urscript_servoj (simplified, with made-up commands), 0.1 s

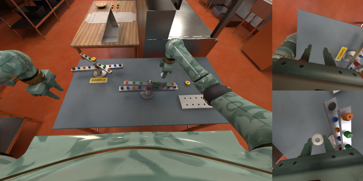R joints 48 20 -39 77 87 -130 -3, 523 -202 119, 1 0 -100, -99 15 -1, 37. L joints 19 72 -21 118 112 -115 -18, 350 396 187, 0 -2 -100, 100 1 0, 39. Torso joints 445. Base. Camera 102 -2 616, 51 -1 -86, -3 -100 0
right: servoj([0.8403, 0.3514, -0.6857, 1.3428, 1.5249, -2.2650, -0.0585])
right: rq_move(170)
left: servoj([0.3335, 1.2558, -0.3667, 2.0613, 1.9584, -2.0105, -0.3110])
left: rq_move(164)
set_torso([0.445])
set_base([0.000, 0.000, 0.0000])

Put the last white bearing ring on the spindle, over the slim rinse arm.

right: servoj([0.8770, 0.3254, -0.7587, 1.4588, 1.6911, -2.4168, 0.1517])
right: rq_move(193)
